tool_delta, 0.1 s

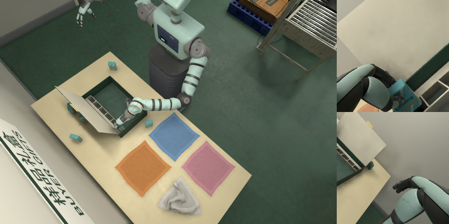R -419 861 966, 0 100 0, -69 0 -72, 81, tips 13 -10 103, 18 89 104, 3 90 105. L -220 1137 411, -24 97 -4, 68 20 71, 19, tips 13 -23 104, 18 -55 106, 4 -55 105. Base. Camera 1257, 7 91 41, 100 -7 0

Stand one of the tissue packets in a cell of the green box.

R500500500 L500501505498502498485t501493498i499505498m500502499 B500500500
